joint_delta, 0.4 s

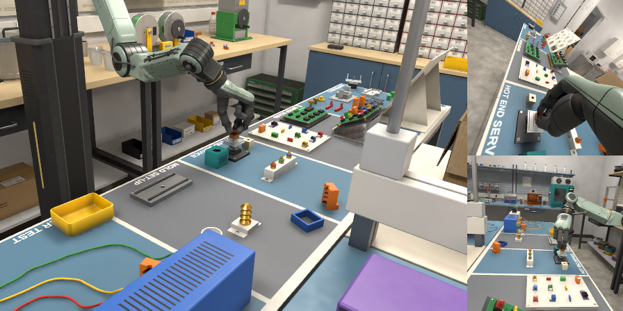R joints 28 31 78 39 -96 -68, 666 -154 969, 4 4 -100, 66 75 6, 5, tips 21 42 148, 31 65 150, 8 67 149, -13 52 68. Torso joints 728. Camera 1037 -1266 1412, -29 86 -41, 94 34 6

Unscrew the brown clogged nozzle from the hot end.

R490626272515387215495t498509497i499496499m500495498r500500500
